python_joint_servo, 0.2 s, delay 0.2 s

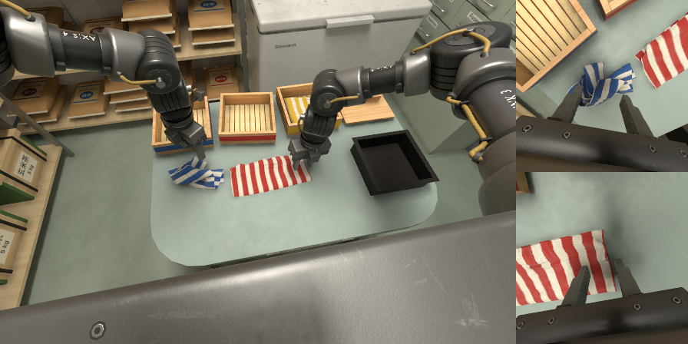R joints 81 30 -115 97 -60 -10 151, 483 -228 20, -1 3 -100, 7 -100 -3, 40. L joints 98 8 -122 90 -59 7 122, 531 100 122, 0 0 -100, -77 -64 0, 59. Torso joints 803. Camera 115 -12 681, 48 -9 -87, -18 -98 0
right.servo_j([1.406, 0.524, -2.005, 1.689, -1.043, -0.182, 2.637])
right.gripper.move(0.040)
left.servo_j([1.703, 0.146, -2.130, 1.578, -1.029, 0.125, 2.128])
left.gripper.move(0.059)
torso.move(0.803)

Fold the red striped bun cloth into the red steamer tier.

right.servo_j([1.401, 0.523, -2.005, 1.684, -1.040, -0.186, 2.633])
